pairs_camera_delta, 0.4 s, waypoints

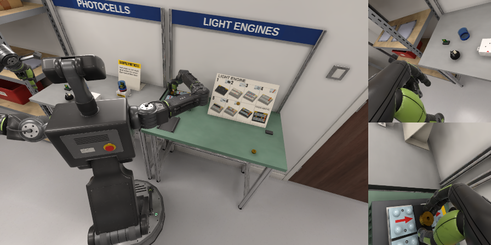R -87 -234 1353, -5 71 70, -61 -58 54, 30, tips 15 25 124, 23 69 126, 7 69 125, -10 40 65, -22 39 59. L -778 -203 912, -5 71 70, 53 61 -59, 36, tips 15 -12 124, 15 -82 125, 6 -43 74, -10 -40 66, -22 -39 59. Base. Camera 870, 5 -71 -70

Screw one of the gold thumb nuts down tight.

R: position x=+0 y=-1 z=+1 rotation rx=+1.9 ry=-27.3 rz=-27.3 grip=-11 thumb thumb_x=+0 thumb_y=+5 thumb_z=+0 index index_x=+0 index_y=-6 index_z=+0 middle middle_x=+0 middle_y=-5 middle_z=+0 ring ring_x=+0 ring_y=+1 ring_z=+0 little little_x=+0 little_y=+0 little_z=+0 | L: position x=-1 y=+0 z=+0 rotation rx=+0.1 ry=+0.0 rz=+0.0 grip=+1 index index_x=+0 index_y=+0 index_z=+0 middle middle_x=+0 middle_y=+0 middle_z=+0 ring ring_x=+0 ring_y=+0 ring_z=+0 little little_x=+0 little_y=+0 little_z=+0 | base forward=+0 left=+0 turn_left=+0.0
